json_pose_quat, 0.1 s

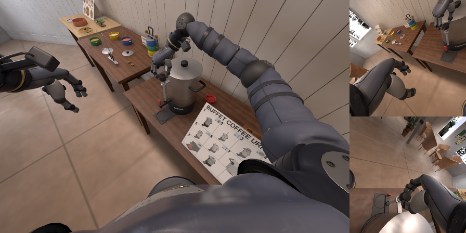R 606 -95 1066, 0 0 -100, 11 99 0, 23, tips 15 27 124, 24 66 125, 6 65 125, -10 43 56, -22 41 51. L 430 200 1162, 0 0 -100, -99 11 0, 47, tips 15 -16 125, 24 -78 126, 6 -78 126, -10 -40 66, -21 -39 59. Base. Camera 119 -19 1428, 54 -15 -83, -27 -96 0
{"right": {"position": [0.606, -0.095, 1.066], "rotation": [0.000, 0.055, 0.998, -0.001], "gripper": 0.023, "thumb": [0.015, 0.027, 0.124], "index": [0.024, 0.066, 0.125], "middle": [0.006, 0.065, 0.125], "ring": [-0.010, 0.043, 0.056], "little": [-0.022, 0.041, 0.051]}, "left": {"position": [0.430, 0.200, 1.162], "rotation": [0.000, 0.669, -0.744, 0.001], "gripper": 0.047, "thumb": [0.015, -0.016, 0.125], "index": [0.024, -0.078, 0.126], "middle": [0.006, -0.078, 0.126], "ring": [-0.010, -0.040, 0.066], "little": [-0.021, -0.039, 0.059]}, "base": [0.000, 0.000, 0.000]}

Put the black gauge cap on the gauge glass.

{"right": {"position": [0.606, -0.096, 1.057], "rotation": [-0.002, 0.055, 0.998, 0.004], "gripper": 0.009, "thumb": [0.016, 0.045, 0.119], "index": [0.022, 0.056, 0.122], "middle": [0.006, 0.057, 0.122], "ring": [-0.010, 0.043, 0.055], "little": [-0.021, 0.041, 0.052]}}
